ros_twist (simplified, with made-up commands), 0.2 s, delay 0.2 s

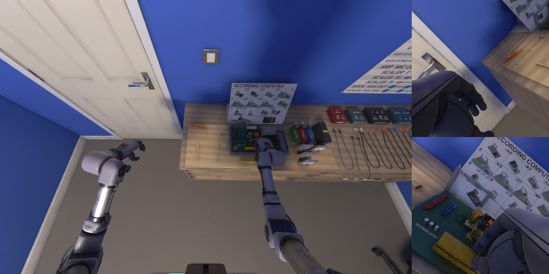R 530 -333 74, 11 1 -99, 99 -1 11, 0, tips 14 39 123, 21 53 125, 5 53 125, -12 43 56, -28 40 51. L 431 342 246, 0 0 -100, -97 26 0, 32, tips 15 -23 124, 23 -71 125, 5 -70 125, -11 -40 66, -27 -38 59. Base. Head 0 66. Camera 220 0 926, 41 0 -91, 0 -100 0

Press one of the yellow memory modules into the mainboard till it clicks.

right_twist: {linear: {x: 0.000, y: 0.000, z: -0.005}, angular: {x: 0.00, y: 0.00, z: 0.00}}
right_gripper: {position: 0.000}
right_thumb: {thumb_x: 0.000, thumb_y: 0.000, thumb_z: 0.000}
right_index: {index_x: 0.000, index_y: 0.000, index_z: 0.000}
right_middle: {middle_x: 0.000, middle_y: 0.000, middle_z: 0.000}
right_ring: {ring_x: 0.000, ring_y: 0.000, ring_z: 0.000}
right_little: {little_x: 0.000, little_y: 0.000, little_z: 0.000}
left_twist: {linear: {x: 0.000, y: 0.000, z: 0.000}, angular: {x: 0.00, y: 0.00, z: 0.00}}
left_gripper: {position: 0.032}
left_thumb: {thumb_x: 0.000, thumb_y: 0.000, thumb_z: 0.000}
left_index: {index_x: 0.000, index_y: 0.000, index_z: 0.000}
left_middle: {middle_x: 0.000, middle_y: 0.000, middle_z: 0.000}
left_ring: {ring_x: 0.000, ring_y: 0.000, ring_z: 0.000}
left_little: {little_x: 0.000, little_y: 0.000, little_z: 0.000}
cmd_vel: {linear: {x: 0.000, y: 0.000}, angular: {z: 0.00}}
head: {pan: 0.00, tilt: 0.00}
